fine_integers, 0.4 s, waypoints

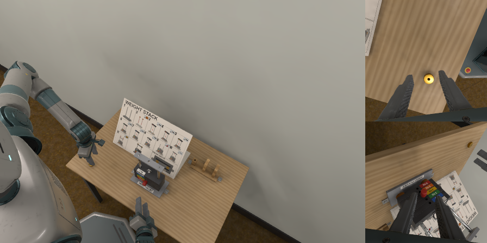R 351 -18 869, 34 78 -53, -32 63 71, 37. L 257 336 822, 0 -3 -100, -60 -80 2, 53. Base. Camera 236 -337 2047, 38 42 -83, 82 -56 9
35147,-1812,86901,-1997,23984,11717,3739,25741,33588,82197,29565,-9917,171,5316,0,0,0

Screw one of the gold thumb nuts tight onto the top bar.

35154,-1821,86898,-1995,23984,11713,3739,23494,34668,79676,30007,-9343,-11,5316,1,-9,2
